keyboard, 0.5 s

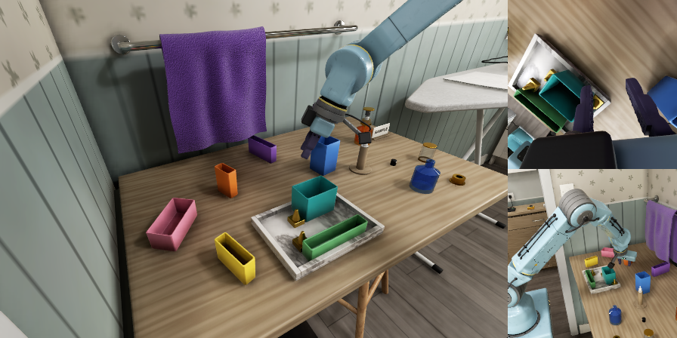R 108 267 504, -41 91 -4, 15 11 98, 39. Base. Camera 385, -2 52 85, 100 4 0

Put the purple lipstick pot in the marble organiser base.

> a64 f6 w113 i2 e29 l5
